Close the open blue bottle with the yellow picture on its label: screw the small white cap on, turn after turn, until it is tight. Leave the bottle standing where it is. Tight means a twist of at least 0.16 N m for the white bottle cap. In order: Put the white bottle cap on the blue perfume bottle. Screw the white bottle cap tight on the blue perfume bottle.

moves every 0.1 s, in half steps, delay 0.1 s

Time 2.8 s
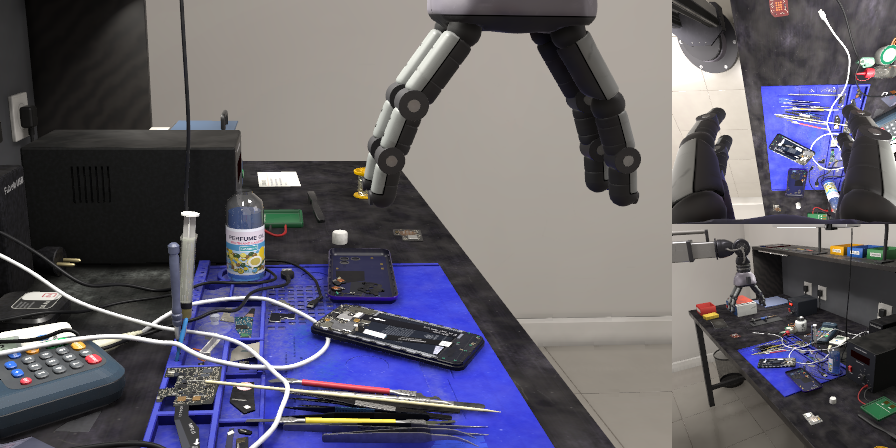C516 R525524365500600500400500492126t518426647i518574647m482574647r482426647e550462359

hold
R500506500
R500518500e500518500
R500532500e500532500
R500538500e500538500
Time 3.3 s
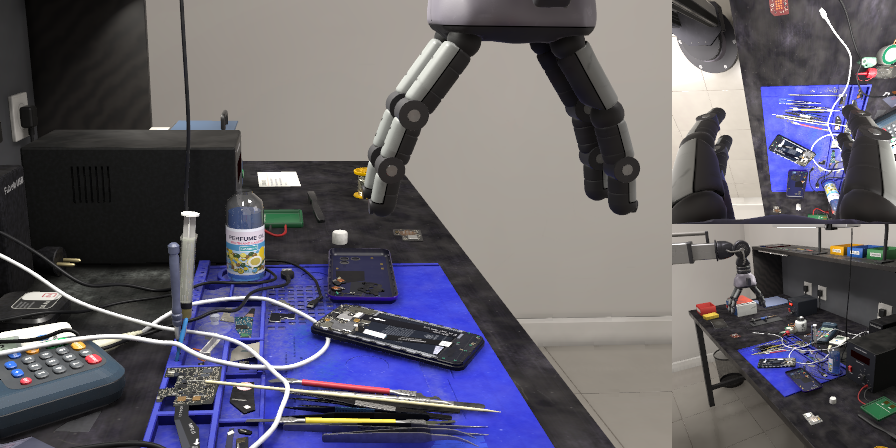C516 R525526365500600500400500492126t518426647i518574647m482574647r482426647e550464359

R500530500e500530500
hold
hold
hold
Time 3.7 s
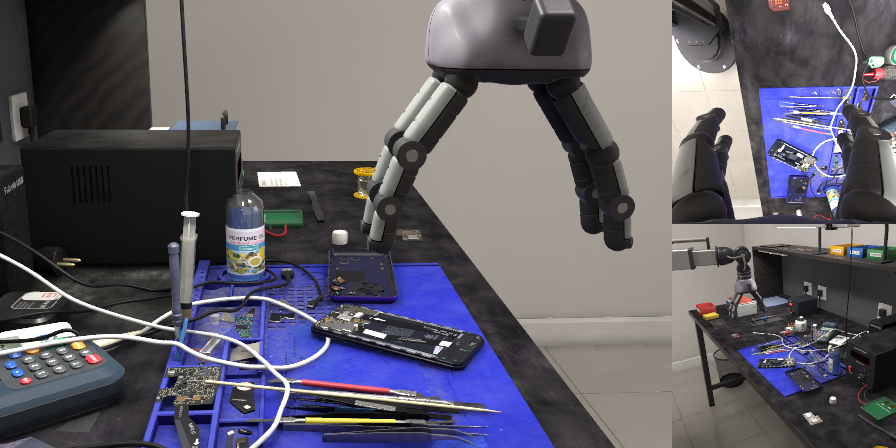C516 R525531365500600500400500492126t518426647i518574647m482574647r482426647e550470359

hold
R498500520500508500500t500502500i500499500m500499500r500501500
R495500545500516500500t500507500i500493500m500493500r500507500
R490500573500526500500t500512500i500488500m500488500r500512500
R488500593500534500500t500511500i500489500m500489500r500511500
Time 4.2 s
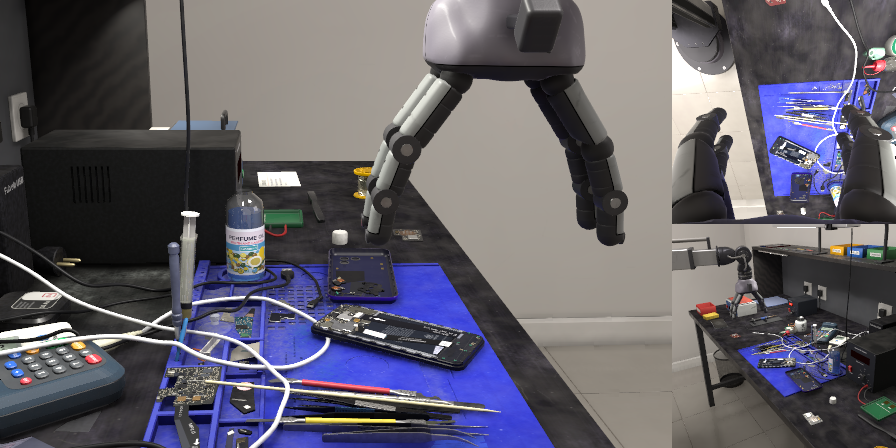C516 R525531371500600500400500499122t518431647i518569647m482569647r482431647e548469366

R487500603500538500500t500509499i500490499m500490499r500510499
R489500604500538500500t500506500i500489500m500489500r500511500
R488500601500538500500t500505500i500489500m500489500r500511500
R487500603500538500500t500505500i500488500m500488500r500512500
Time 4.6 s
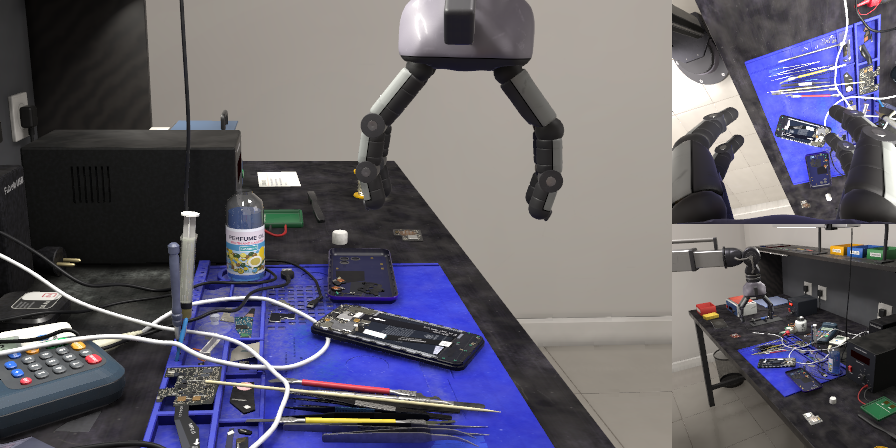C516 R522531392500600499403500525096t518443647i518555647m482555647r482445647e545469385

R488500601502538501500t500506500i500489500m500489500r500511500
R488500601503538499500t500508500i500489500m500489500r500511500
R487500599501536498500t500508500i500488500m500488500r500512500
R487500599500536500500t500509500i500488500m500488500r500512500
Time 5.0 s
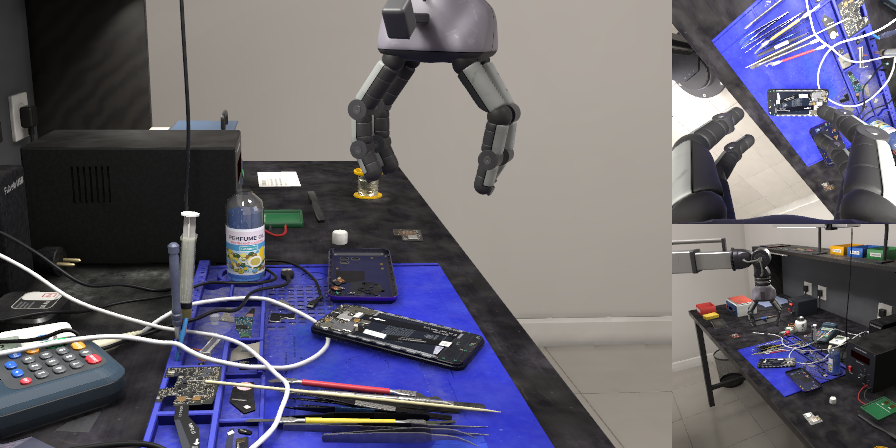C516 R520531413500600500414500551075t518450647i518542647m482542647r482458647e541469404

R487500599502538501500t500509500i500488500m500488500r500512500
R485500602502538501500t500509500i500495500m500495500r500505500
R484500599500538500500t500511500i500495500m500495500r500505500
R484500599500538500500t500512500
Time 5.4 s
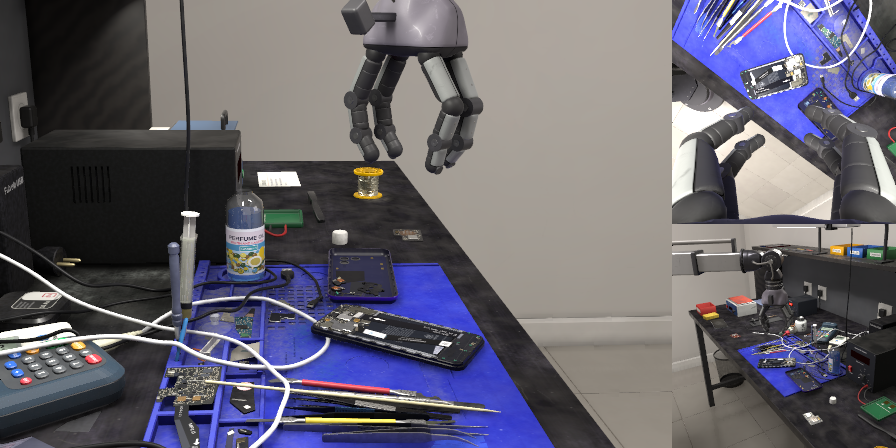C516 R517531433500600500430500571053t518461647i518531647m482531647r482469647e537469422

R486500600501538498500t500507499i500486497m500486497r500514497
R487500599501536498500t500501500i500498500m500498500r500502500
R485500598500538500500t500504499i500496499m500496499r500504499
R484500599502538501500t500502500i500505501m500505501r500495501
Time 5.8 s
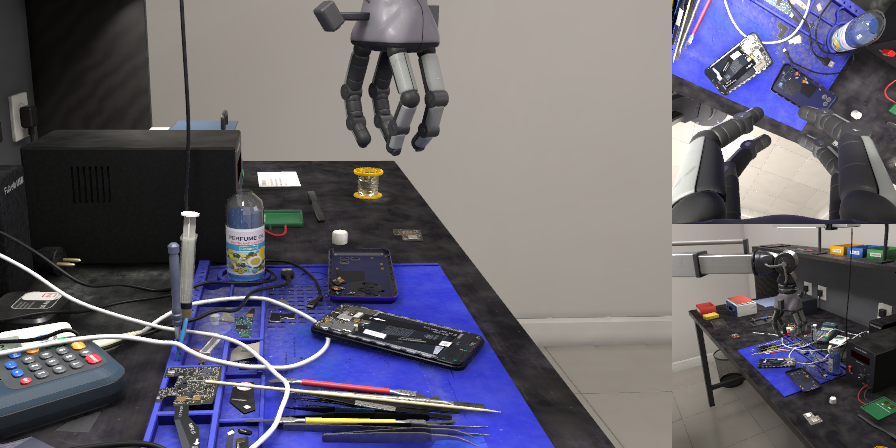C516 R514531454500600499452501587038t518470646i518524646m482524646r482476646e533469441

R484500597502538501500
R484500597500536500500
R483500598500538500500
R483500598500538500500
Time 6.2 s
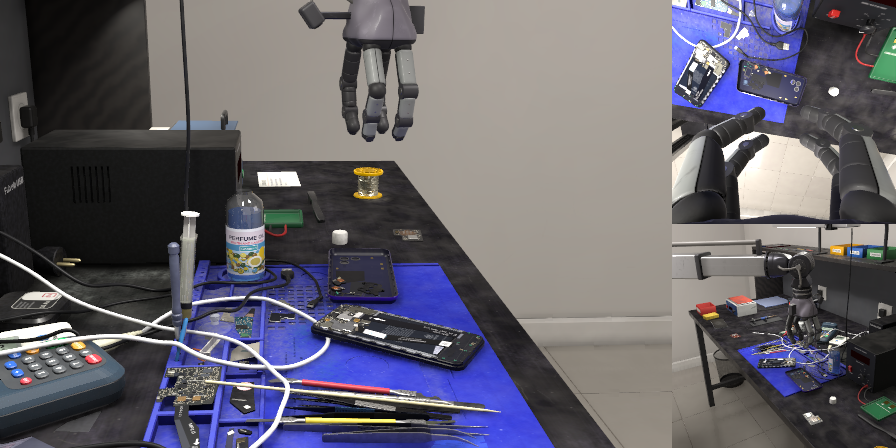C516 R510531474500600499477501597039t518472646i518527646m482527646r482473646e529469460

R483500594503538499500
R483500594503536499500
R485500579500530500500
R490500559500522500500
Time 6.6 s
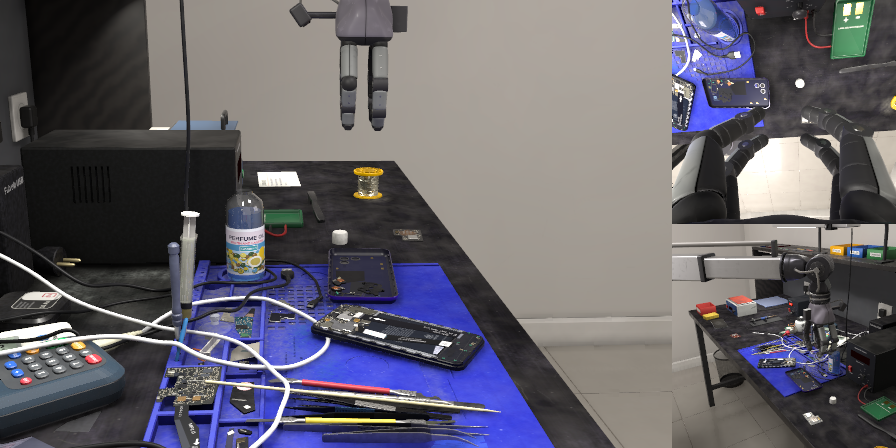C516 R507531493500600500503500600039t518472646i518527646m482527646r482473646e524469478

R495500532500512500500
hold
hold
hold
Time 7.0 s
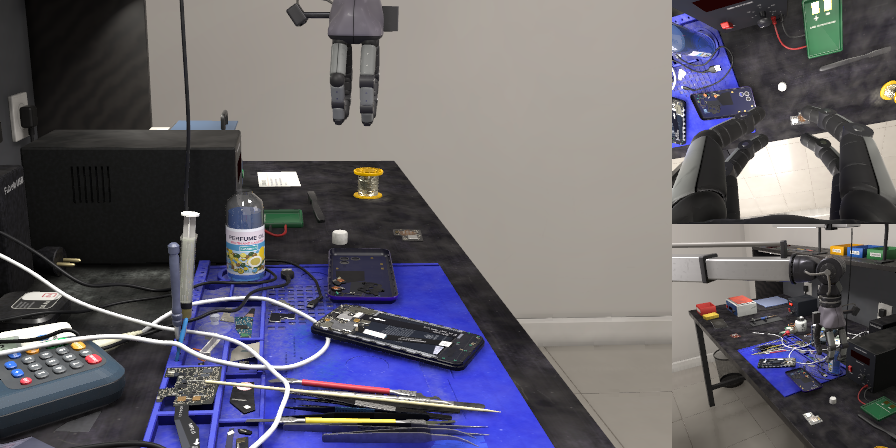C516 R506531499500600500511500599039t518472646i518527646m482527646r482473646e523469482

hold
hold
R498500499
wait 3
R500504500
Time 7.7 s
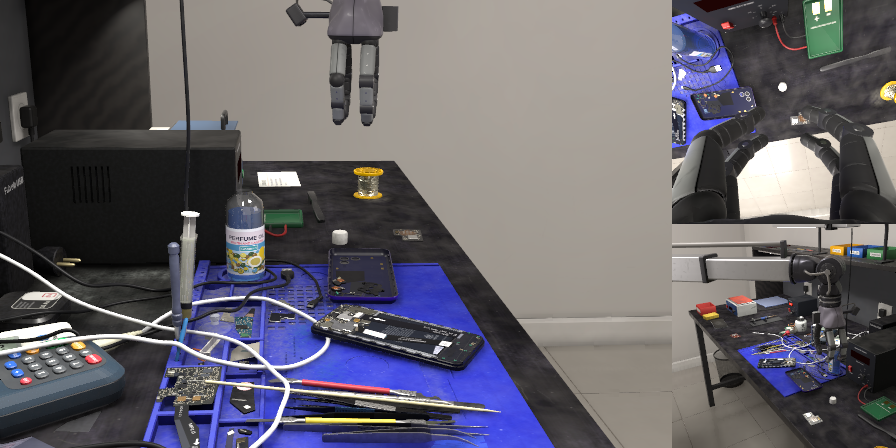C516 R505531499500600500510500599039t518472646i518527647m482527646r482473646e523469481

R500514500e501514498
R500528500e501528498
R500542500e501540498
R500554500e501546498
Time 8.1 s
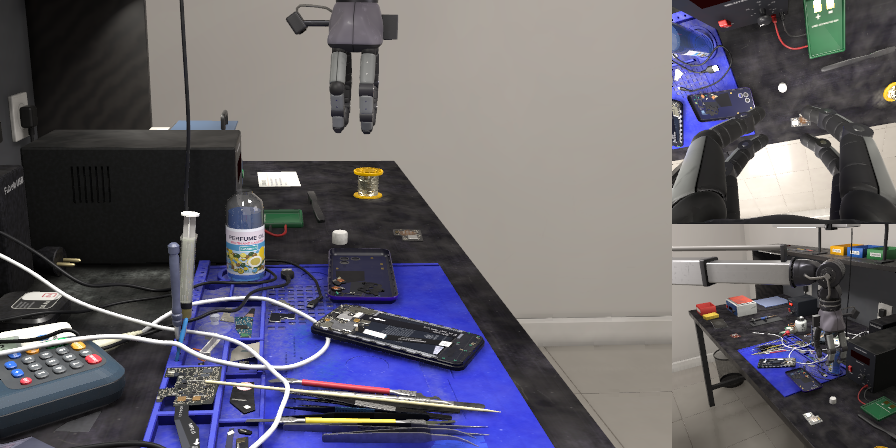C516 R506535499500600500510500599039t518472646i518527647m482527646r482473646e523472481

R500562500e501548498
R500558500e501546498
R500560500e501548498
R500560500e501546498
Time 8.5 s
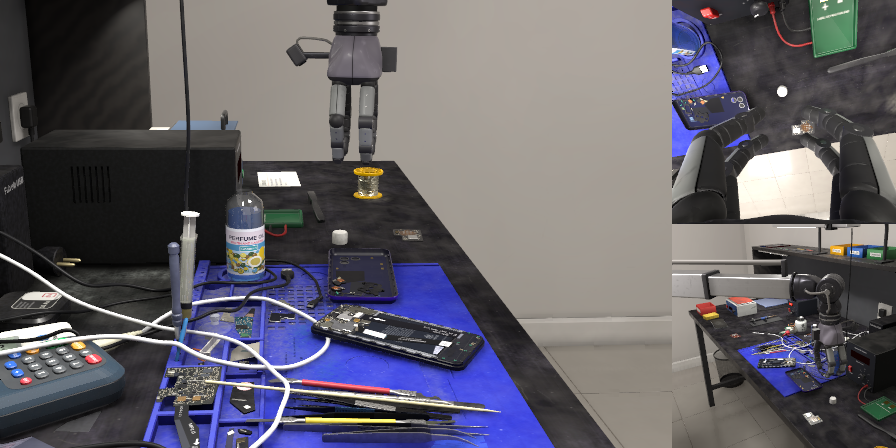C516 R506546499500600500510500599039t518472646i518527646m482527646r482473646e523484481

R500560500e501546498
R500558500e501546498
R500560500e501546498
R500560500e501546498
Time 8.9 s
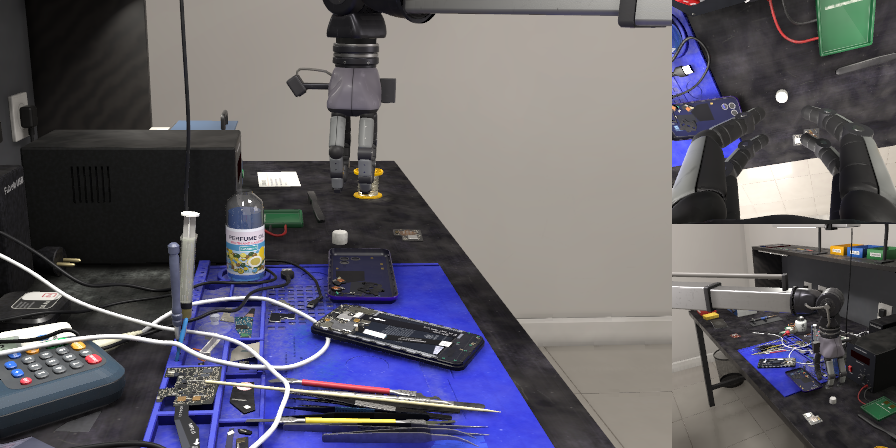C516 R506555499500600500510500599039t518472646i518527647m482527646r482473646e523492481

R500556500e501546498
R500548500e501548498
R500530500e501530498
hold
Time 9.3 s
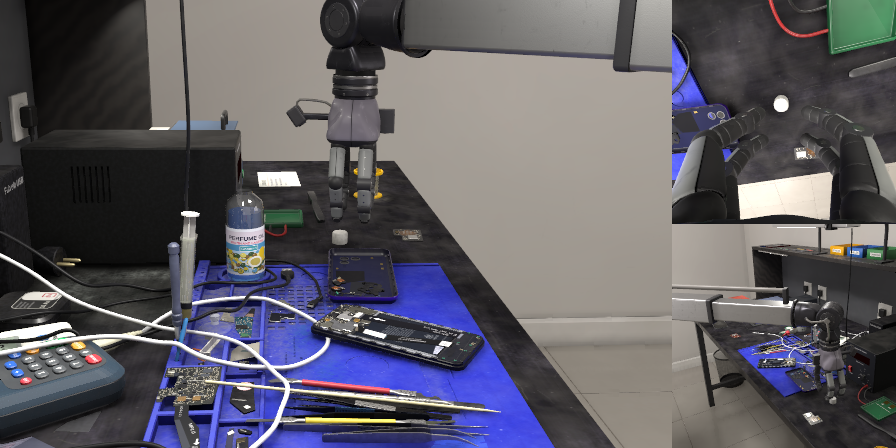C516 R505564499500600500510500599039t518472646i518527647m482527646r482473646e523502481

hold
hold
R500510500e500508500
R500524500e500524500
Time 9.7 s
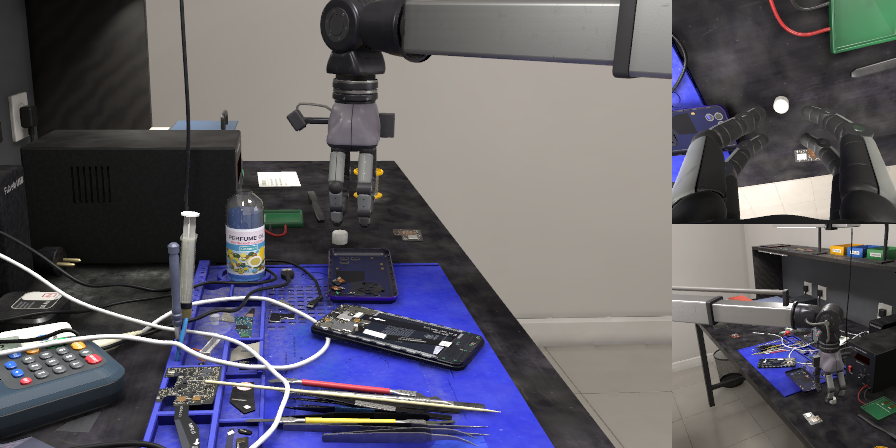C516 R506565499500600500510500599039t518472646i518527646m482527646r482473646e523503481

R500538500e500538500
R500538500e500538500
R500528500e500528500
hold
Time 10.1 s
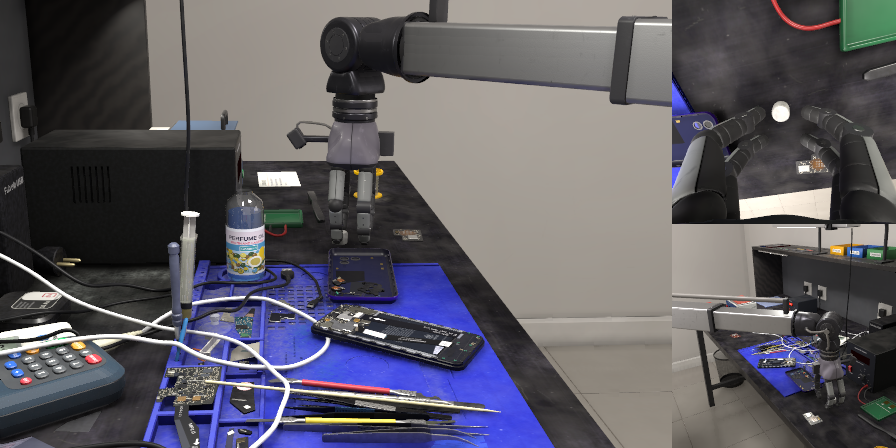C516 R506572499500600500510500599039t518472646i518527647m482527646r482473646e523511481

hold
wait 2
R501500498t500501500i500499500m500498500r500502500
R503500495t500503500i500495499m500495499r500505499
R503500495502500501500t500514496i500480494m500480494r500520494
